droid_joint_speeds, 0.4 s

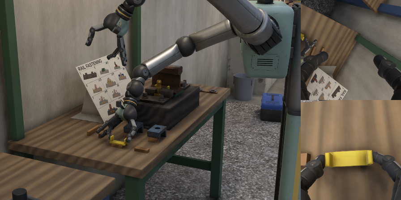R joints 65 14 -92 66 -34 4 149, 620 113 39, 17 66 -73, 97 -26 -1, 67, tips 0 -47 145, 23 91 139, 0 38 146, -23 92 138. L joints 139 41 -124 104 -65 4 -18, 650 255 441, 57 2 -82, 80 20 56, 72, tips 0 46 145, 23 -102 130, 0 -44 147, -23 -102 129. Torso joints 731. Base. Camera 197 1828 752, 16 -94 -30, -99 -17 0

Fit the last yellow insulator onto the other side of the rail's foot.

[0.10, 0.05, -0.03, 0.13, -0.02, -0.02, 0.12, 0.58, 0.000, -0.016, 0.002, 0.000, -0.007, 0.005, 0.000, 0.023, 0.007, 0.000, -0.014, 0.009, 0.00, 0.00, 0.00, 0.00, 0.00, 0.00, 0.00, 0.43, 0.000, 0.000, 0.000, 0.000, 0.000, 0.000, 0.000, 0.000, 0.000, 0.000, 0.000, 0.000, -0.001, 0.000, 0.000, 0.000]
